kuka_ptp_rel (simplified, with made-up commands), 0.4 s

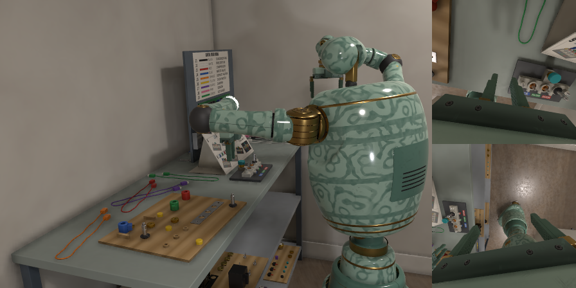R joints 140 50 -95 107 -107 134 -135, 408 -236 332, 0 1 -100, -57 -82 0, 110. L joints 108 49 -96 105 129 -106 127, 493 231 121, 1 -2 -100, 60 -80 2, 28. Torso joints 285. Base. Camera -752 1056 537, 83 -51 -23, -53 -85 -6

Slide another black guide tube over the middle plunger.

L: PTP_REL {A1 0.31, A2 18.61, A3 0.24, A4 8.45, A5 -0.30, A6 -2.88, A7 -8.53}
